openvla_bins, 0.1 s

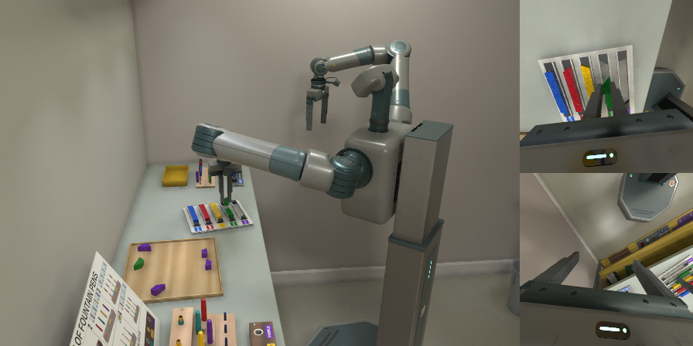R 257 -222 2093, 0 93 37, -56 31 -77, 128. L -141 109 1905, 0 93 37, 95 -11 28, 19. Base. Camera 886, 0 -93 -38

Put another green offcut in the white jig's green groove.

128 128 128 128 128 128 255 128 131 129 128 128 128 0 128 128 128
